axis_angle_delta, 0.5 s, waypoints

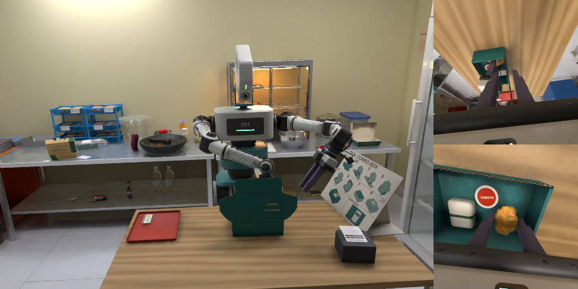R 539 54 38, 17 0 -99, 2 100 1, 55. L 595 193 231, -2 -55 -84, 100 -3 0, 33. Base. Camera 1769 -197 768, -96 2 -27, 3 100 -3

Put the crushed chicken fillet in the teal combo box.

right position: 0.0 0.0 -2.0; rotation: 0.09 -0.41 -0.91 0.5; gripper: 6.8
left position: -0.1 0.0 0.0; rotation: 0.59 -0.05 0.80 0.5
base: 0.0 0.0 0.0
